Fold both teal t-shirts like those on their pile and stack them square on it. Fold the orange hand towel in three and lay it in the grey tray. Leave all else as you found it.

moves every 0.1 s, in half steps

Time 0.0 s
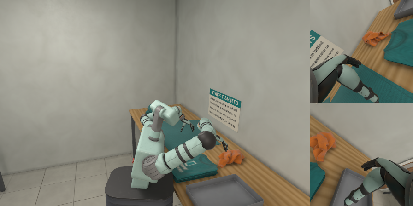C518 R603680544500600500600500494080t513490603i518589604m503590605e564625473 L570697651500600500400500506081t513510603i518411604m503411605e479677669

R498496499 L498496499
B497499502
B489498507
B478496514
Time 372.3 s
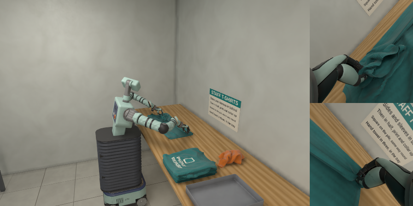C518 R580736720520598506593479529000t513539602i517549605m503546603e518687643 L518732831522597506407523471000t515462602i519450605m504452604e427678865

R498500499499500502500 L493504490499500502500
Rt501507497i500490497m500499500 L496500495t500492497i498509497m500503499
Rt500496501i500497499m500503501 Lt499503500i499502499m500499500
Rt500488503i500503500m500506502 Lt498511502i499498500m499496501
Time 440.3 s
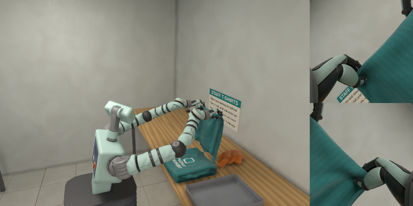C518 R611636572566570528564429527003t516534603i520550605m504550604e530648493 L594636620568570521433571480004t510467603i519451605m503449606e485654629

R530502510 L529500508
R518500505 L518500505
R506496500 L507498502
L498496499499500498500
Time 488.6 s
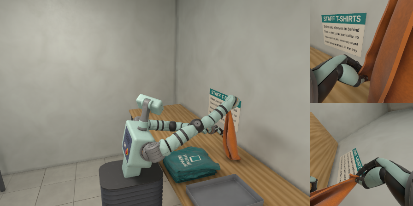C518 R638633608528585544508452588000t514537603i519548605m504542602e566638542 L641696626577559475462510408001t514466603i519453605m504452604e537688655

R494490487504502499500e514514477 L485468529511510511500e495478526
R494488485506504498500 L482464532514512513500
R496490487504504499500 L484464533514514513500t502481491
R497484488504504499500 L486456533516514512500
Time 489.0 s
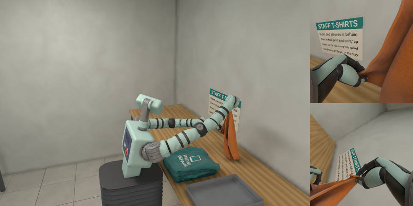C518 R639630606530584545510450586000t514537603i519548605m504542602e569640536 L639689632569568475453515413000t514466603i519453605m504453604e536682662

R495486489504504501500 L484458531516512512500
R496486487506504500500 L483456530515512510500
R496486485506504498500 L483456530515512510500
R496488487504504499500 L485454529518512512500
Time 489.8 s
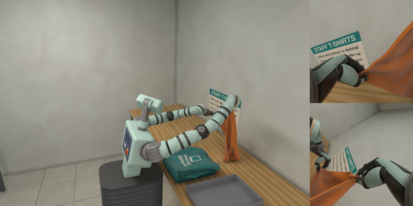C518 R640625601533581549514444582000t513537603i519548605m504542602e571641530 L632671645553583483435527429000t514466603i519453605m504453604e533669670

R499486488506504498500 L487446520519510507500
R498486486506504498500 L486444518519510507500
R498486486504504499500 L488442516518510505500
R497486488504504499500 L487440514518510505500
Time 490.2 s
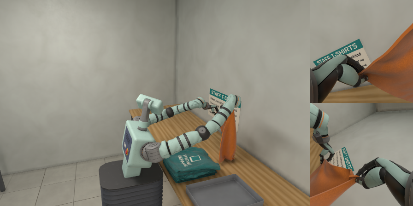C518 R641623598535579551516442579000t513537603i519548605m504542602e571642528 L630659650547588492428532438000t514466603i519453605m504453604e532661670

R497486488504504499500 L487440512518510505500
R498486486504504499500 L488440510518508503500
R499486488504504499500 L490440507518508503500
R497486488504504499500 L489438505519508503500
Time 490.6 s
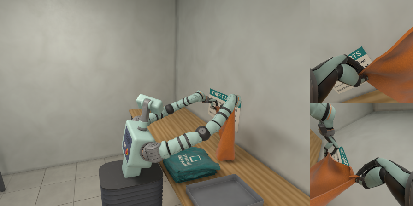C518 R642620596537577552519439577000t513537603i519548605m504542602e571641526 L628647653543590501423537448000t514466603i519453605m504453604e531653668

R497486488505504496500 L489436505519508501500
R499486488506504498500 L490434503518508499500
R499486488504504499500 L491434498518508499500
R499486488504504499500 L491436496519508501500
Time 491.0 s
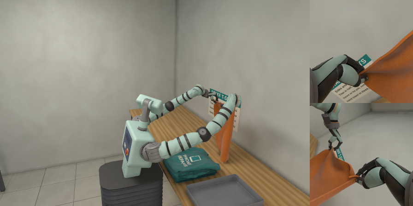C518 R643617594540575553520436574000t513538603i519548605m504542602e572642523 L627633654543590511419543459000t514466603i519453605m504453604e531645663

R499486488504504499500 L490436494518506499500
R498486486504504499500 L492434494518506499500i498513494
R497486488503504497500 L492436494518506499500
R497488490503504497500 L491444496516506498500
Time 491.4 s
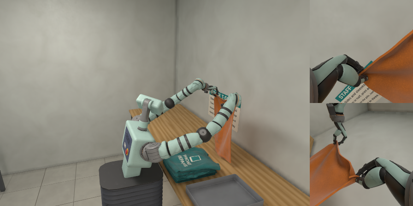C518 R644615591542573554522434572000t513538603i519548605m504542602e572642521 L626619653543588521417548470000t514466603i517453605m504454604e531636656

R496490493t502517492 L493460496510504497500
R497494497502502499500 L493476498505502496500
hold
L496496501
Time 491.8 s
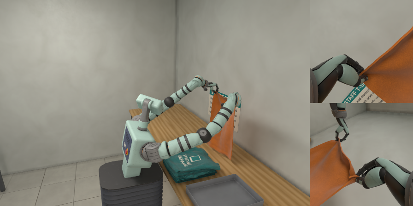C518 R644614590543572554523433571000t513538603i519548605m504542602e572642520 L625613653545586525417550474000t514466603i517453605m504454604e530633653

Ri498485494
hold
hold
Rt502517492m500499500
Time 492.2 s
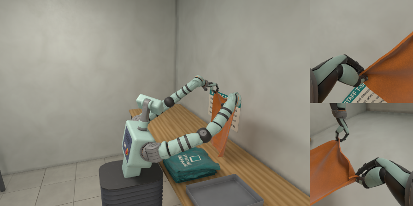C518 R644614590543572554523433571000t513538603i521548605m504542602e572642520 L625613653545586525418550474000t514466603i517453605m504454604e530633653

R494498502 L494498502
L492498502
hold
Rm500498499
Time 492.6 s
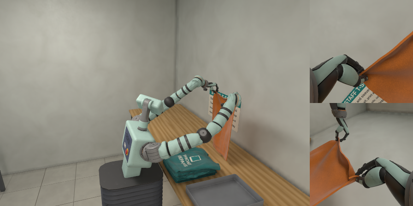C518 R644614590543572554523433571000t513539603i521548605m504542603e572642520 L625613653545586525418550474000t514466603i517453605m504454604e530633654

L496498499
hold
hold
R496496501
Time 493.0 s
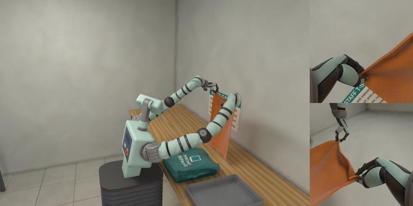C518 R644614590543572554523433571000t513539603i521548605m503542602e572642520 L625613653545586525418550474000t514466603i517453605m504454604e530633654

hold
hold
hold
hold
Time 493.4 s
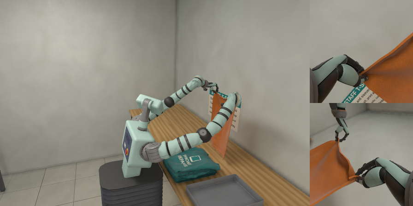C518 R644614591543572554523433571000t513539603i521548605m503542602e572642521 L625613653545586525418550474000t514466603i517453605m504454604e530633654

hold
hold
hold
hold
